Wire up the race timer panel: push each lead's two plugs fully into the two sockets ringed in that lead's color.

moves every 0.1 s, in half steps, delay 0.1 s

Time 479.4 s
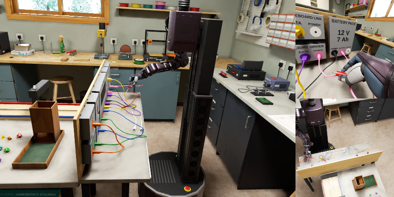C522 R477625620458583463426492566003t513528605i513548606m505538554r492535548l482535544e569582657

R513490528501540501500t500509498i501492497e528506447
R511492526503538500500e520506453
R508494521501530499500m500500501r500500501l500500501e509504468
R505496515500522500500t501509497e503502481
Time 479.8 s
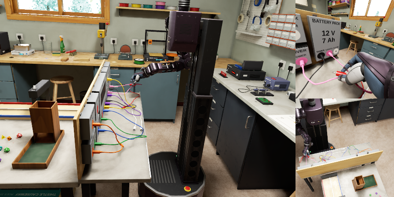C522 R479623626449583476446491584003t513528605i514548606m505538553r492536547l482535543e575583647

Re500502494
R500500500500504500500
hold
hold
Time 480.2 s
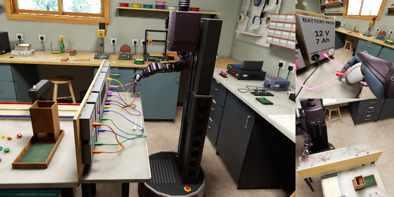C522 R480623628448583479452492587003t513528605i514548606m505538554r492536548l481535544e576584645

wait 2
R499500499
hold
R496500499
hold
R499500499
hold
